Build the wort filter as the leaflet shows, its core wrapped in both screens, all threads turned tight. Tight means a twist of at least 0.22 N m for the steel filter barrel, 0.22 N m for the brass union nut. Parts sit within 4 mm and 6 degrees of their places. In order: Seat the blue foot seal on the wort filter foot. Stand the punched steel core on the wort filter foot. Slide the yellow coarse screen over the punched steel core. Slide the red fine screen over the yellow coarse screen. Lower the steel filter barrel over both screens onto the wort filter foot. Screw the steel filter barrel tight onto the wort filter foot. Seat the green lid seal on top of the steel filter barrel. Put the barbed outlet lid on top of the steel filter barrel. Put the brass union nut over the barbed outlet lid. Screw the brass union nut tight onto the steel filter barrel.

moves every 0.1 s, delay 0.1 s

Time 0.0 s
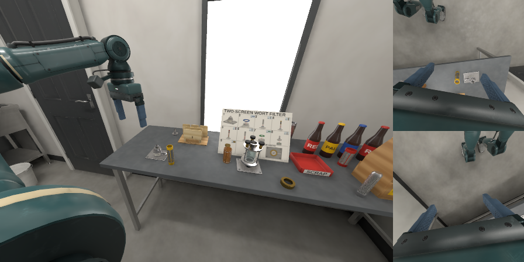C527 R599560246500600500416500554110e611507172 L444546357500600501416500554110e397510300 E532527

hold
E489506
E464522
E432541
E408556
E403559
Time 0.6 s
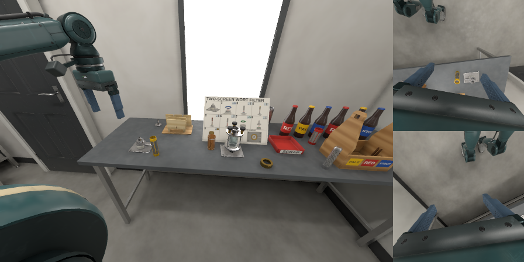C533 R594558263500600500408500538110e619505193 L422543345500600501408500538110e386508282 E522533

E419549
hold
hold
hold
hold
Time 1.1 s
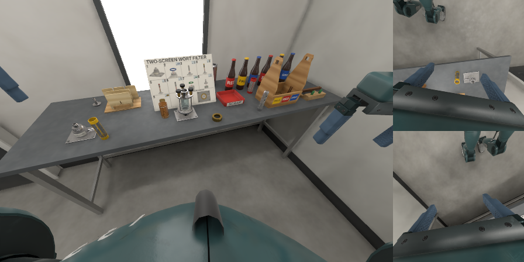C545 R577553294500600500400500506110e624501235 L388539315500600501400500506110e375503243 E503545

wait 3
R500499500 L500499500
R500493500e500493500 L500493500e500493500
R500485500e500485500 L500485500e500485500
R500479500e500479500 L500479500e500479500
R500477500e500478500 L500477500e500478500
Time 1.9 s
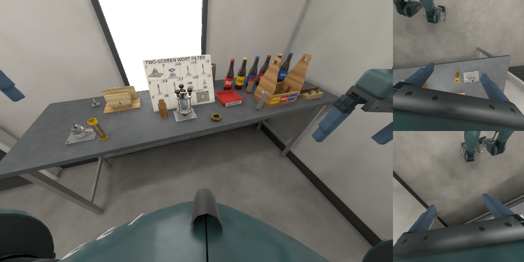C545 R577553294500600500400500505110e624499236 L387539314500600501400500506110e375502243 E503545

R500479500e500479500 L500479500e500479500
R500486500e500484500 L500486500e499484500
L500494500
hold
R500500500
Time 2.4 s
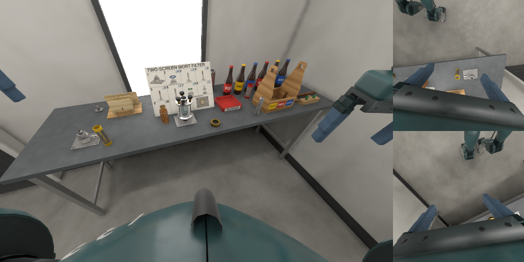C545 R577553294500600500400500505110e624501236 L387539314500600501400500506110e375503243 E503545

hold
hold
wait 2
R502500500500501500500
R504499499
R505499499501502501500e502502494
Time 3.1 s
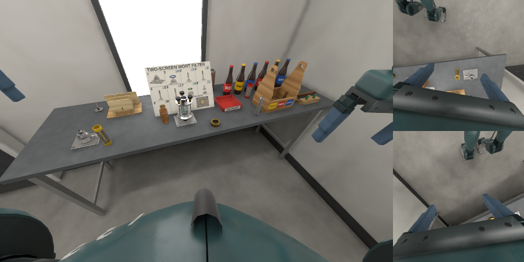C545 R577553294500600500400500506110e624501235 L387539314500600501400500506110e375503243 E503545

R506499499501503501500e502502492
R508499498501504501500e502504491
R510499498501504502500e503506490
R510500498501504502500e504507489
R511500497501505502500e504508488
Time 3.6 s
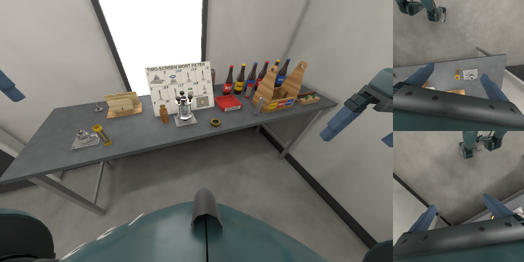C545 R581553293498600501401497512110e626503231 L387539314500600501400500506110e375503243 E503545

R511500497501505503500e504509487
R511501497502505503500e505511487
R512502496502505503500e505513487
R511503496501505504500e505514488
R510504497501505505500e505516489
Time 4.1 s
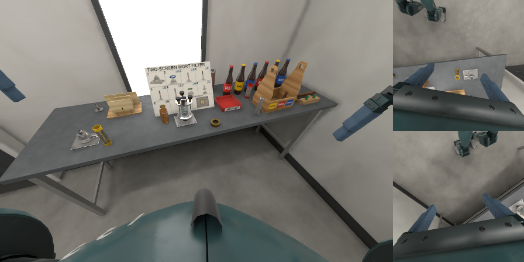C545 R587553292492600505403491521110e628509224 L387539314500600501400500506110e375503243 E503545

R509505498501505505500e505517491
R508505498501504505500
R506506498501503505500e505519494
R504507499501502506500e505521496
R502508500500501506500e505521499
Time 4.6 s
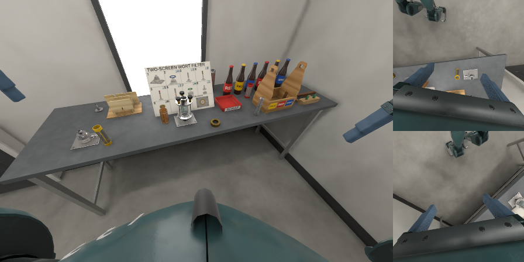C545 R591556290483598508406481528110e631519219 L387539314500600501400500506110e375503243 E503545

R500508501500500505500e505521502
R498508503500500505500e505522505
R496508504500499505500e504520508
R494507505500498504500e504518509
R493506505500497503500e503515512
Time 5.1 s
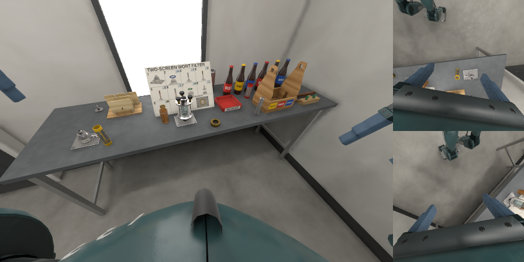C545 R591560291472596508409471528110e634530221 L387539314500600501400500506110e375503243 E503545

R492506506500496503500e503513515
R491505507500495502500e502510516
R490504507499495501500e502507517
R490503507499495500500
R491502507500495499500
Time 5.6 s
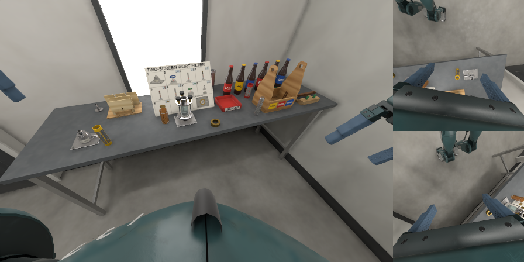C545 R586563295468594505408467521110e635537228 L387539314500600501400500506110e375503243 E503545

R492501507500495497500e499503518
R492500506500495496500e499497517 Le500499500
R493500506499495496500e499493515 Le500501500
R494498506500495495500e497491516
R495497507500495494500e497488515
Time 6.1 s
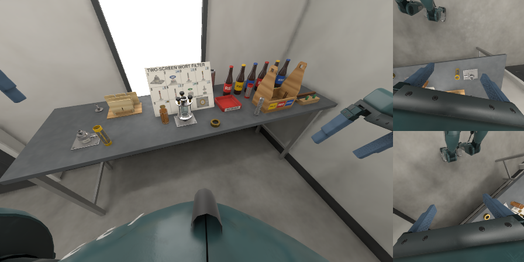C545 R582564298471596502405471513110e635538237 L387539314500600501400500506110e375503243 E503545

R497497506500497494500e497488513
R499497504500498494500e497488510
R500497503500498494500e497488509 L500500500
R501496503500498494500
R502496502500498494500e497488506
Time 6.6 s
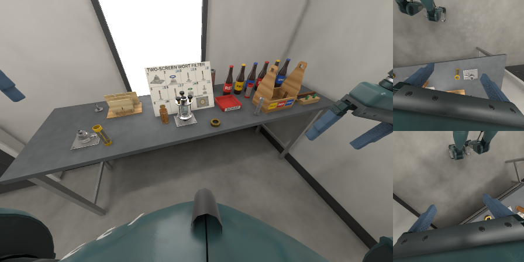C545 R580562301484599500401484506110e633530245 L387539314500600501400500506110e375503243 E503545

R503496502500499494500e497487504
R503496502500500494500e497488504
R503497502500500495500e497489503
R504497501500500496500e498490500
R504496501500500496500e498492501
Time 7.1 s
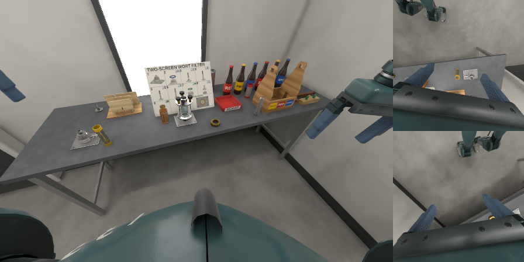C545 R582560302494600500400494505110e632525246 L387539314500600501400500506110e375503243 E503545

R503497501500500497500e498493501
R502498500500500497500e499495500
R502498500e499496500
R502499500500500499500
hold
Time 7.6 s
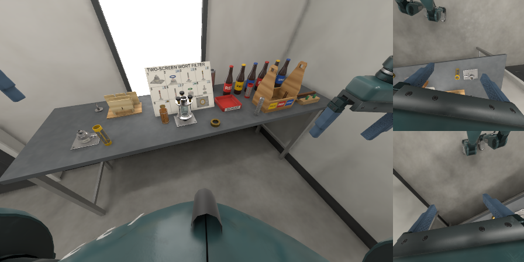C545 R584559302500600500400500505110e631521246 L387539314500600501400500506110e375503243 E503545

R500500500
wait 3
L499501500500499500500
L497502499500496499500
L495504498501493498500
L494507497501489496500
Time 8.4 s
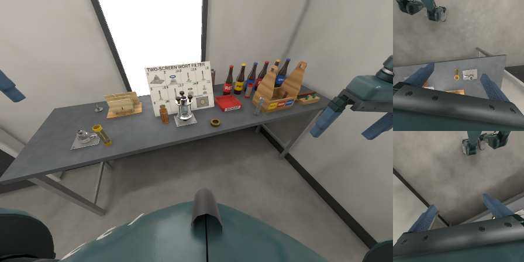C545 R584559302500600500400500505110e631521246 L387539314500600501400500503110e374504242 E503545

L493510497501485495500e491518495
L492513498501483494500e490522496
L492516498500480493500e490526496
L494518500500478492500e490529498
L498521502499477491500e490533501
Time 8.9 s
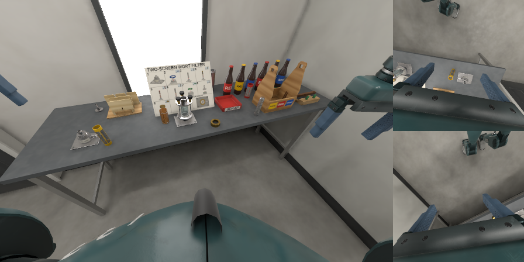C545 R584559302500600500400500505110e631521246 L383545313510599504404511474110e370514240 E503545

L502523505497476490500e491537505
L507525509496475490500e493540510
L513526514495475490500e496539515
L520525519494476490500e500539521
L526523523493476491500e503538528
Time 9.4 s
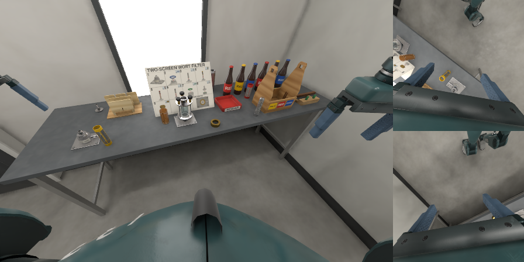C545 R584559302500600500400500505110e631521246 L386560318528596507433525431110e366539247 E503545

L533519528492478493500e507533535
L540514531492480494500e511527539
L546508533492481495500e516523545
L550506534491483497500e520515547
L553505534490487498500e524506549
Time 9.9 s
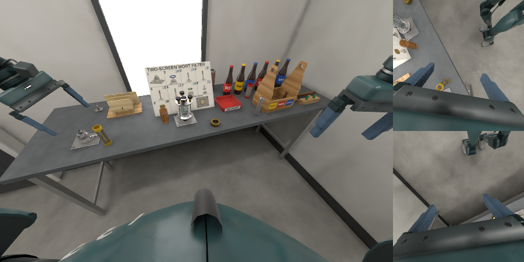C545 R584559302500600500400500505110e631521246 L404567332537593506465520409110e371551264 E503545

L554504533490489499500e527499548
L553503530490491501500e530493546
L551500527491492504500e531488541
L548497523493492507500e532481538
L543494520495492510500e532476533
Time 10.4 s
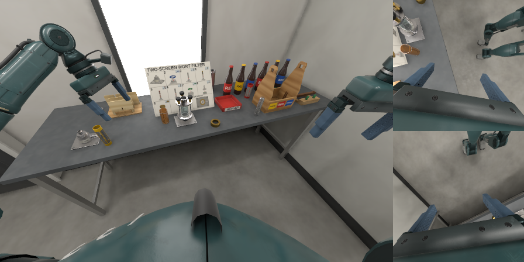C545 R584559302500600500400500505110e631521246 L435569351534594494485499401110e390548294 E503545

L538492518497492511500e531474528
L533491516499492511500e531474523
L528489513500492511500e528475517
L523488511502492511500e526475514
L518489510503493511500e523478510
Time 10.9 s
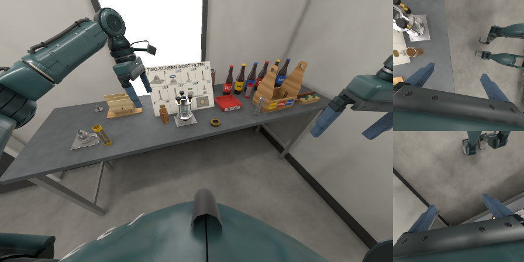C545 R584558302500600500400500505110e631521246 L453564359517598493500493400110e404536304 E503545

L514490509503494509500e520479507
L510491507503494507500e515484504
L506492505502495505500e511490503
L504495503502498503500e507493502
L502498501501499502500e503495500
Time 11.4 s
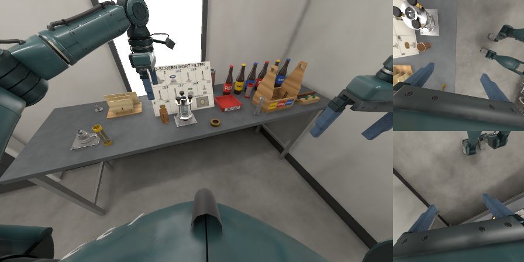C545 R584559302500600500400500505110e631521246 L460559363501600499513499401110e414526308 E503545

hold
L500500500
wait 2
B501500500
B505498498
B510495496
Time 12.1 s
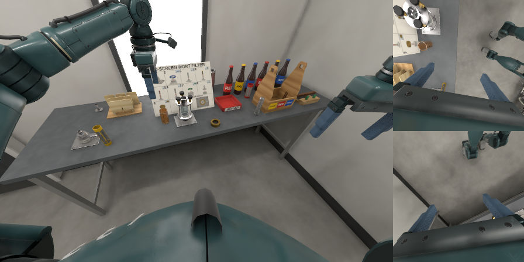C545 R584559302500600500400500505110e631521247 L461559363500600500514500401110e415525309 E503545

B516493493
B522491491
B528488488
B533485486
B537483484
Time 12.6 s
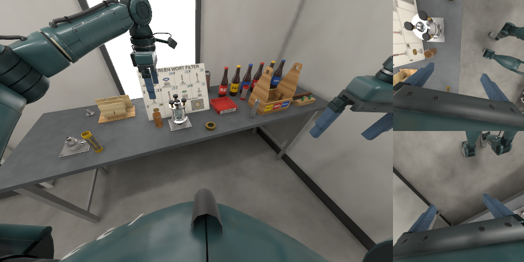C545 R584559302500600500400500505110e631521247 L461559363500600500514500401110e415525309 E503545

B542482483
B546480481
B550478479
B553476478
B557474476
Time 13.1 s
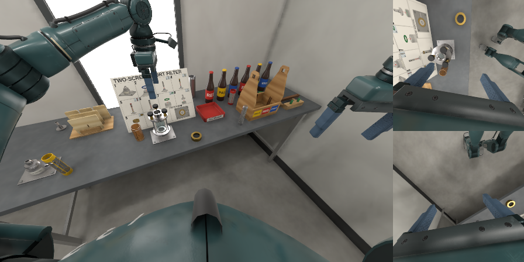C545 R584559302500600500400500505110e633521248 L461559363500600500514500401110e417525312 E503545

B560473475
B562472474
B563471473
B565470473
B566470473
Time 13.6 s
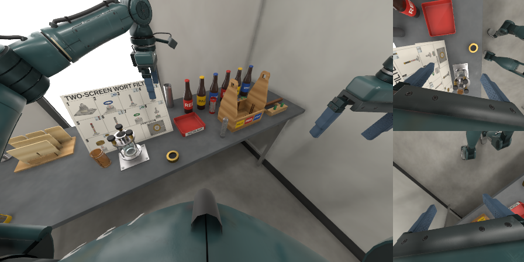C545 R584559302500600500400500505110e631521246 L461559363500600500514500401110e415525308 E503545

B566470472
B566470472
B565470472
B564471473
B563471474
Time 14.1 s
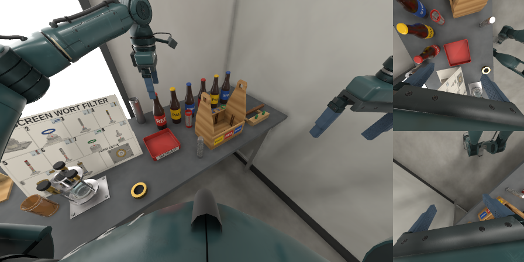C545 R584559302500600500400500505110e633521248 L461559363500600500514500401110e417525312 E503545

B561472475
B558474475
B555476476
B551477478
B548478480
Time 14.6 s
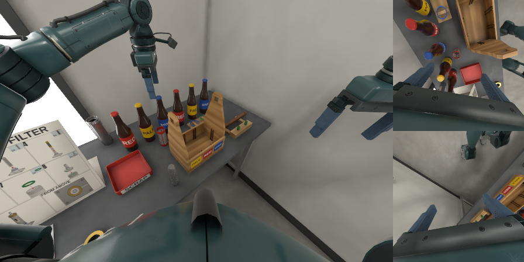C545 R584559302500600500400500505110e631521246 L461559363500600500514500401110e415525308 E503545

B544480482
B539483484
B534485486
B529487488
B524489490
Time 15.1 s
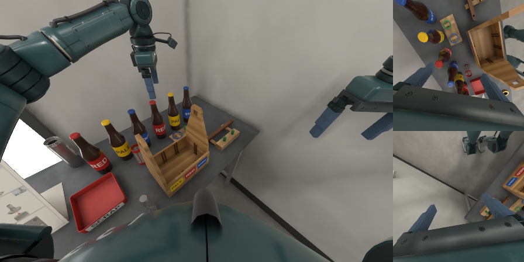C545 R584559302500600500400500505110e631521246 L461559363500600500514500401110e415525308 E503545

B519492492
B514495494
B508497497
hold
hold
